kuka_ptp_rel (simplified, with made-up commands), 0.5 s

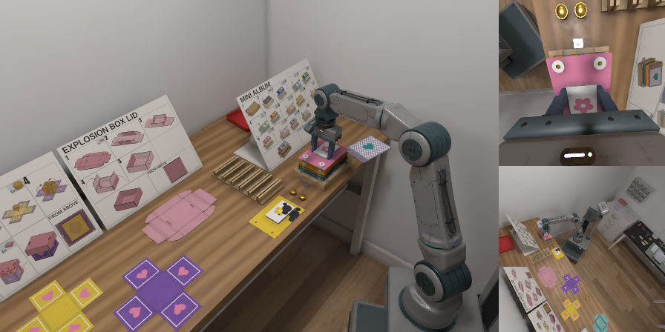R joints 51 21 10 78 -4 80 75, 442 -363 97, 1 -1 -100, 90 -43 1, 55. Torso joints 230. Base. Camera 363 725 924, 24 -74 -63, -96 -27 -5

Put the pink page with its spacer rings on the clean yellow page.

PTP_REL {A1 -0.19, A2 0.21, A3 -0.01, A4 -0.23, A5 -0.03, A6 0.04, A7 0.17}
GRIP(49.5)
